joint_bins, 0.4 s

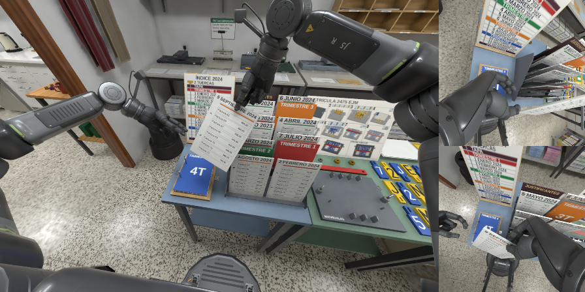R joints 108 19 -83 75 -74 91 -98, 472 14 371, -47 43 -77, 80 -15 -58, 0, tips 14 40 124, 23 53 126, 6 54 125, -10 42 56, -22 41 51. L joints 90 66 -88 95 128 -61 63, 459 207 266, -32 -89 -33, -72 0 69, 33, tips 15 -23 125, 24 -71 125, 7 -71 125, -10 -40 66, -21 -39 60. Torso joints 376. Base. Head 8 45. Camera 74 14 600, 70 10 -71, 14 -99 0

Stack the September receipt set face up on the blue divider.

122 121 128 128 132 123 140 0 128 128 128 128 128 128 128 128 128 128 128 128 128 128 128 126 120 143 123 147 125 97 88 128 128 128 128 128 128 128 128 128 128 128 128 128 128 128 128 128 128 128 128 128
